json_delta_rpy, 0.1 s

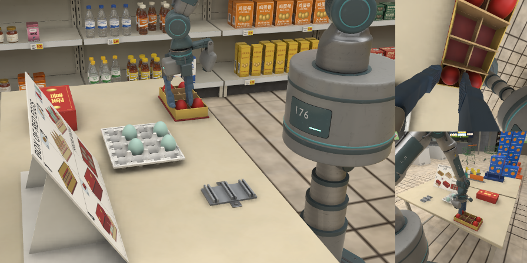R 355 -324 53, -13 5 -99, -91 38 14, 42. Base. Camera 1330 829 673, -60 -67 -43, -76 65 2

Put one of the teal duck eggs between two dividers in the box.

{"arm": {"position": {"x": -0.3, "y": 0.4, "z": 5.3}}}
